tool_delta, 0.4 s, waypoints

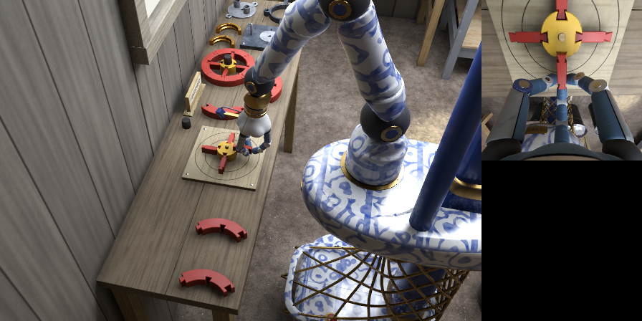R 5 993 935, -9 99 4, 68 3 73, 12, tips 0 -15 147, 13 8 147, -11 6 145. Base. Camera 1047, -2 74 67, 100 2 0

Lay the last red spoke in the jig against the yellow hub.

R500500502500500500488t500504498i495495497m501500499 B500500500
